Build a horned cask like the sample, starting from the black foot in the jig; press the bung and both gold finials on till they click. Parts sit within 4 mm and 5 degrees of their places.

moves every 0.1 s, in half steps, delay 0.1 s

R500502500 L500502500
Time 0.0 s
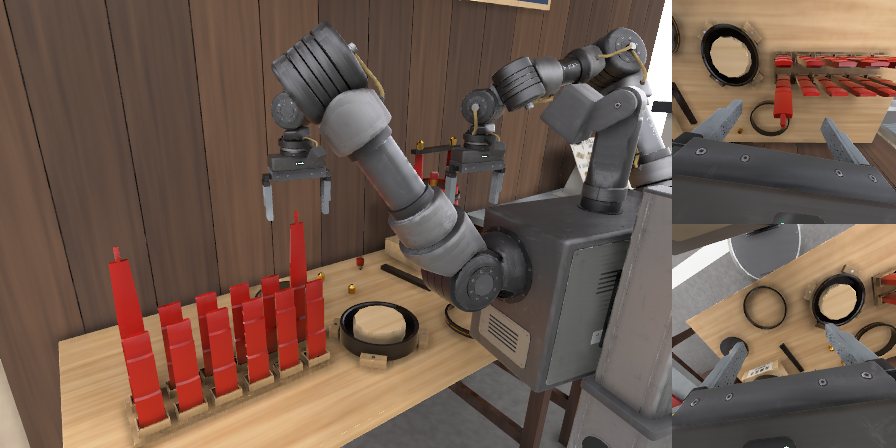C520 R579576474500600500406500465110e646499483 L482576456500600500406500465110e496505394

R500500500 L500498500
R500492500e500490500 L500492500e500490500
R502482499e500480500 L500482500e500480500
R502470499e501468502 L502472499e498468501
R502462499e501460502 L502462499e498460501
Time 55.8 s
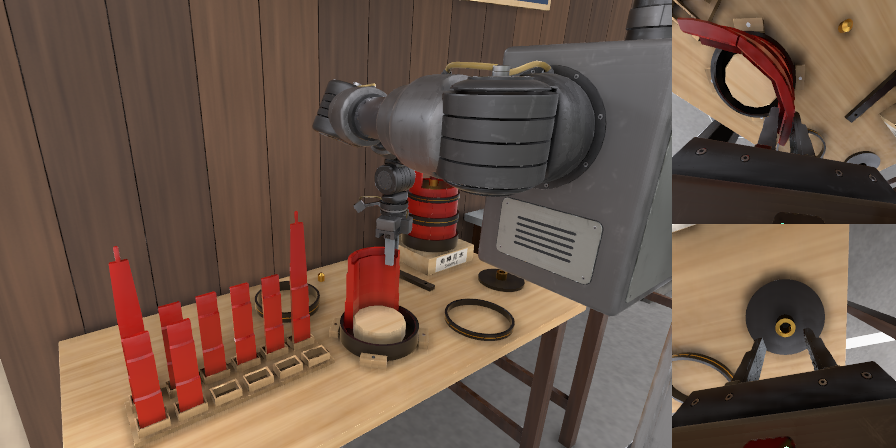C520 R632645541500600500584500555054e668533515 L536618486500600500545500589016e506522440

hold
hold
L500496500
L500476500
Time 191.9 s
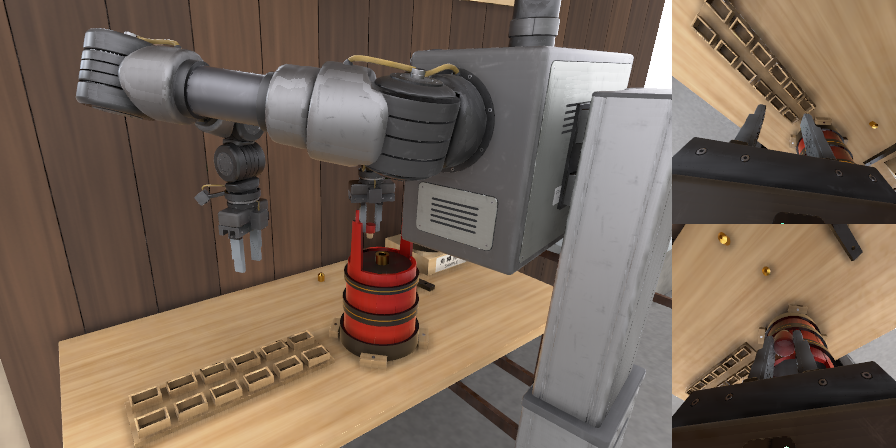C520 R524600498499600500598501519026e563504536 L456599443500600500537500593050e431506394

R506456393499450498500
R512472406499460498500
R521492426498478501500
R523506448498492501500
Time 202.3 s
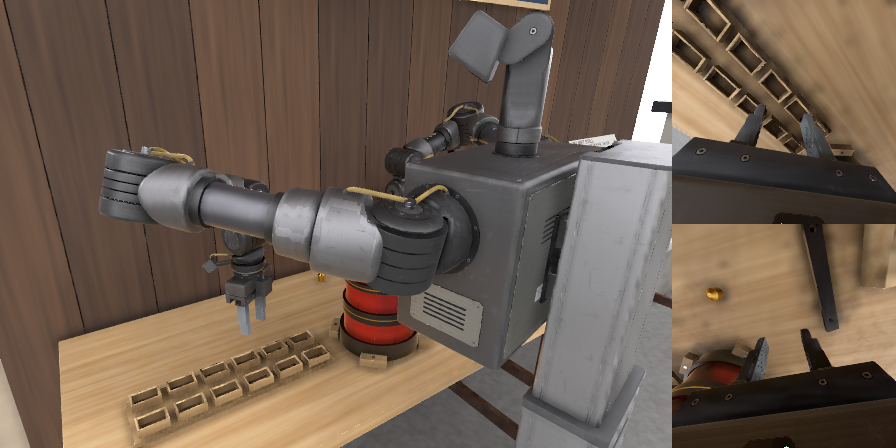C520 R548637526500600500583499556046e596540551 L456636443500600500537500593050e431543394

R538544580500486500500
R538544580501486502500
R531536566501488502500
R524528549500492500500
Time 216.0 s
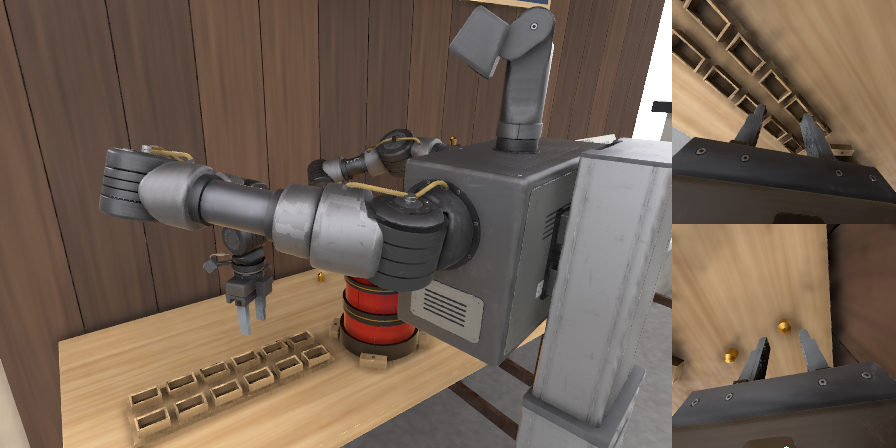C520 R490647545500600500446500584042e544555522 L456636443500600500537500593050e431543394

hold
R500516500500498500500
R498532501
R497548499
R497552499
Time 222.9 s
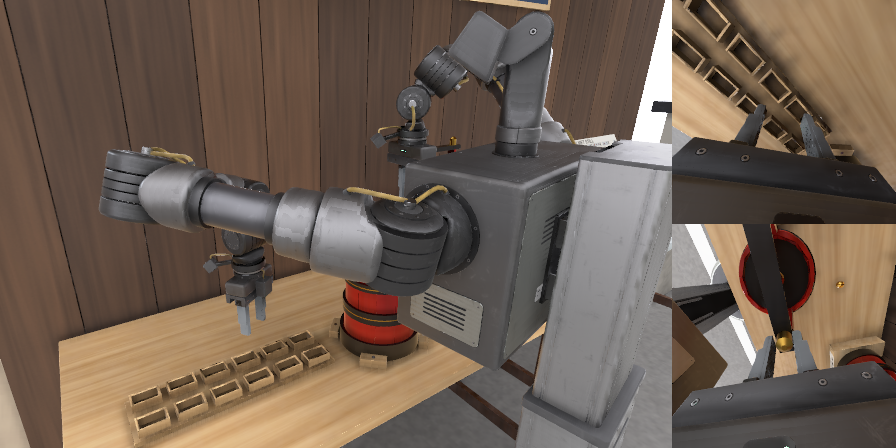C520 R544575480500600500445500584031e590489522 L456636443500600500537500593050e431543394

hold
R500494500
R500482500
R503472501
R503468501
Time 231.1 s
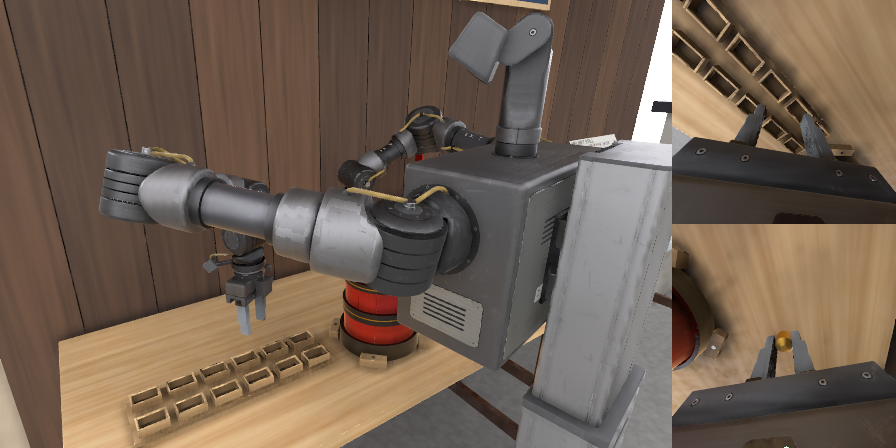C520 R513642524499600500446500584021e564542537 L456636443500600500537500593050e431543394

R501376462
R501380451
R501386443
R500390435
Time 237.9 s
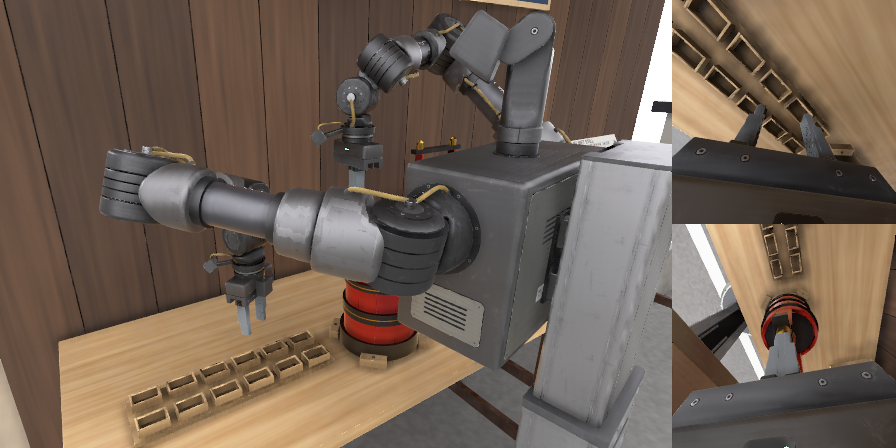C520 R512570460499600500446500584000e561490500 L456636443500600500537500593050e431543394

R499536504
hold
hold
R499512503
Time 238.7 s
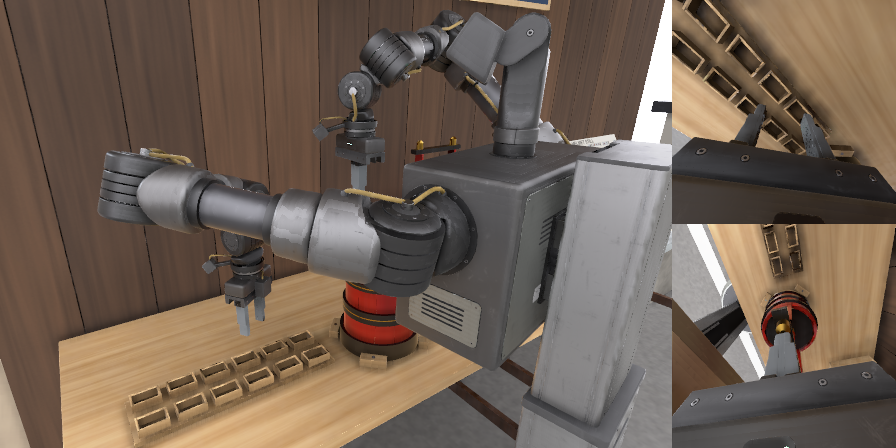C520 R515566461500600500446500584000e564489500 L456636443501600500537500593050e431544394

R617446538500500500540
R621454545500500500540
R620456546499500498537e634474539
R618456542e646472523
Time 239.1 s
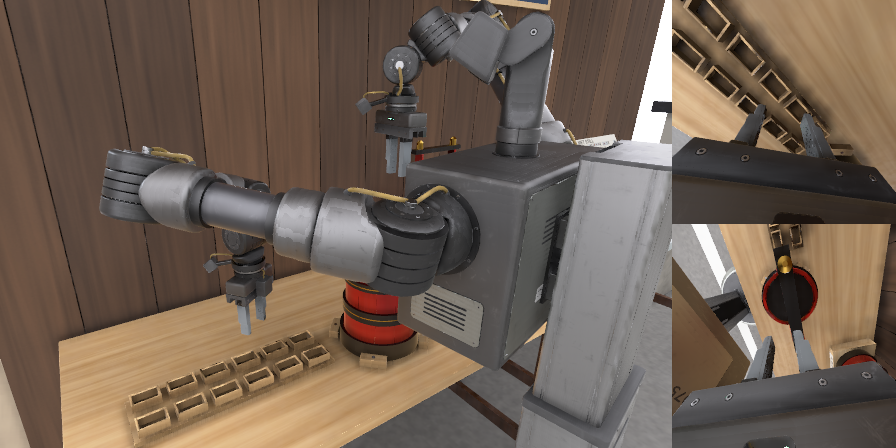C520 R537555468499600500446500584035e584483510 L456636444500600500537500593050e431543394

R622454539
R619456538
R609460539
R584470532
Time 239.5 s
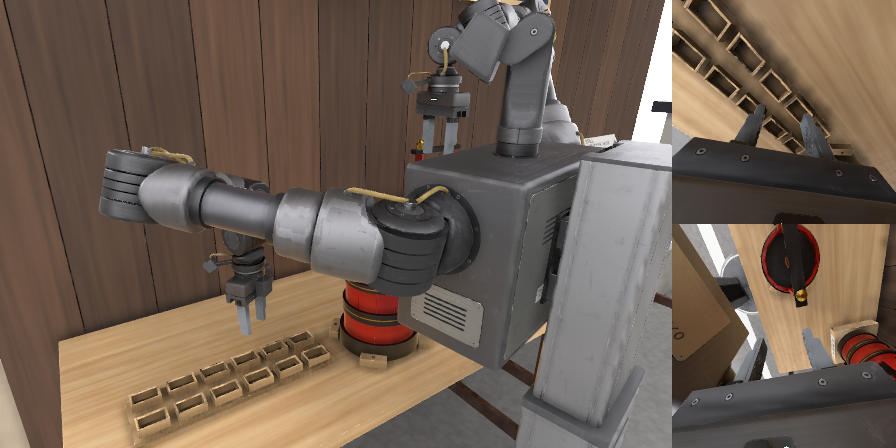C520 R560546476500600500446500584050e611480515 L456636443500600500537500593050e431543394

R559478521
R532488509
hold
R502502499
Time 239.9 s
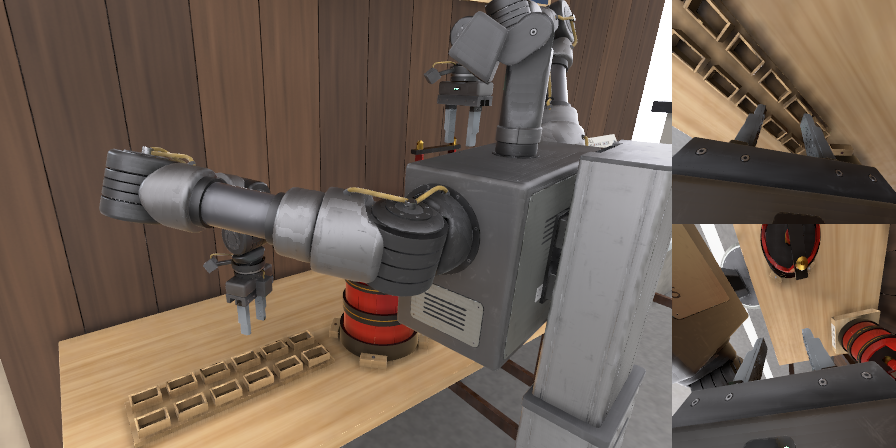C520 R571542480500600500446500584050e626481516 L456636443500600500537500593050e431543394

hold
hold
hold
hold
hold
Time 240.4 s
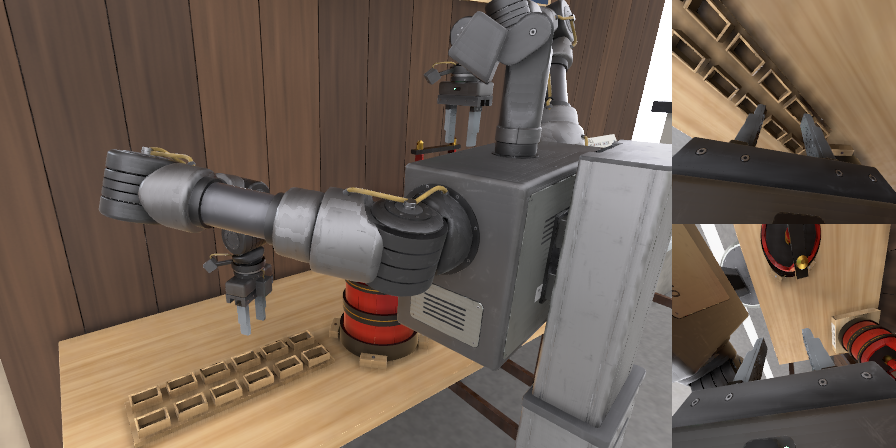C520 R571542480500600500446500584050e626481516 L456636443500600500537500593050e431543394

hold
hold
R500502500
hold
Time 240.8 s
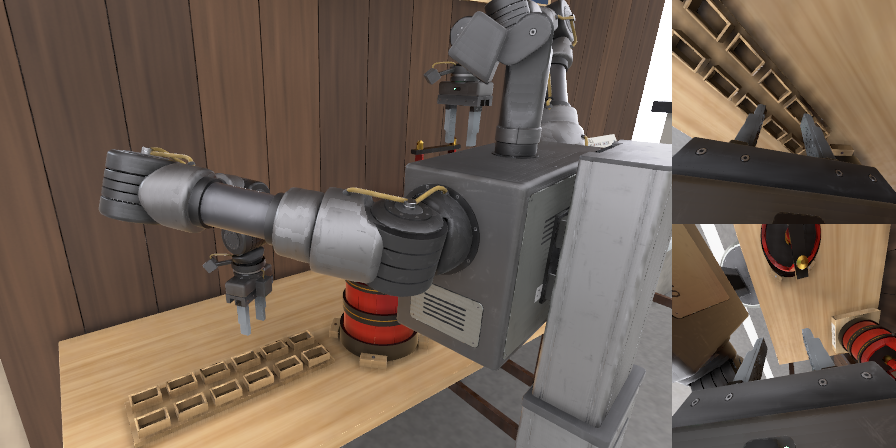C520 R571542480500600500446500584050e626481516 L456636443500600500537500593050e431543394

hold
hold
hold
hold
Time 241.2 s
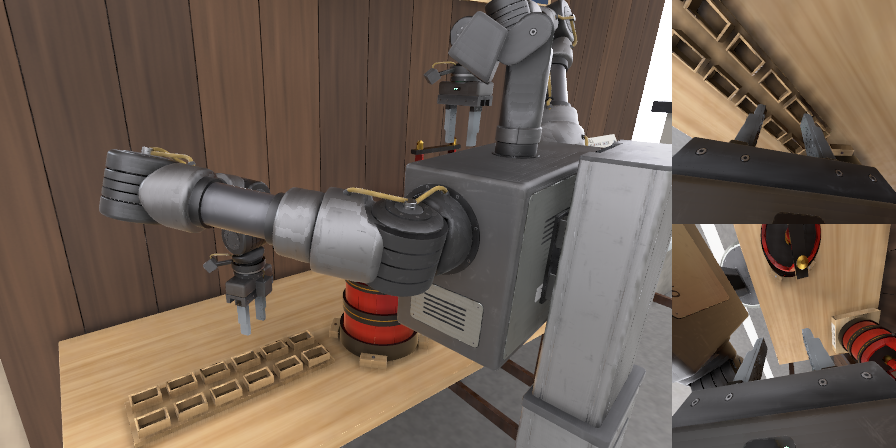C520 R571542480500600500446500584050e626481516 L456636443500600500537500593050e431543394

done
